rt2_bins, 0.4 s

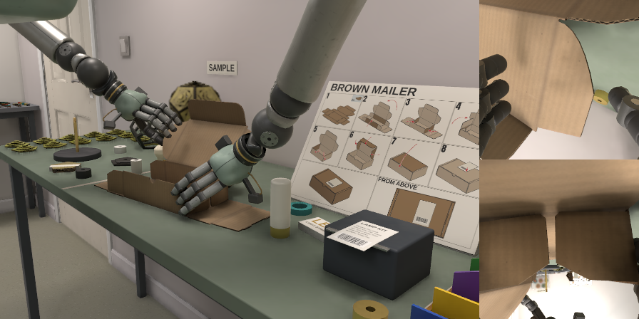R 359 -161 39, 4 74 -67, -100 6 1, 126, tips 0 -80 141, 23 76 146, 0 68 146, -23 67 146. L 469 61 128, 44 -61 -67, 39 79 -47, 89, tips 0 54 145, 23 -52 146, 0 -52 146, -23 -52 146. Base. Camera -326 -729 322, 80 56 -23, 57 -82 0

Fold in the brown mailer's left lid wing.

0 128 128 128 128 128 128 22 128 128 128 128 128 128 128 128 128 128 128 128 129 105 126 128 128 128 77 128 128 128 128 128 128 128 128 128 128 128 128 128 128 128
